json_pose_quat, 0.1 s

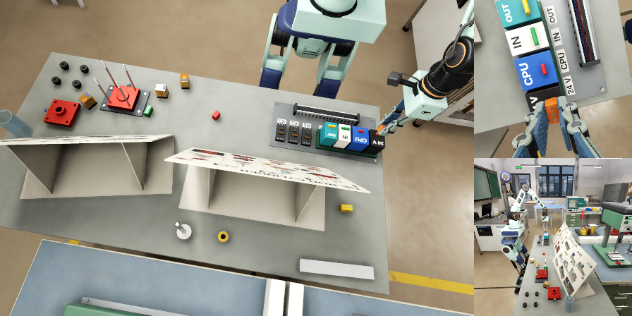R 395 200 121, 0 -2 -100, -100 -1 0, 15. Base. Camera 848 -194 778, -39 -1 -92, -16 98 5
{"arm": {"position": [0.395, 0.200, 0.121], "rotation": [0.009, 0.709, -0.705, 0.006], "gripper": 0.015}, "base": [0.000, 0.000, 0.000]}

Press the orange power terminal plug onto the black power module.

{"arm": {"position": [0.396, 0.199, 0.115], "rotation": [0.004, 0.709, -0.705, 0.006], "gripper": 0.000}}
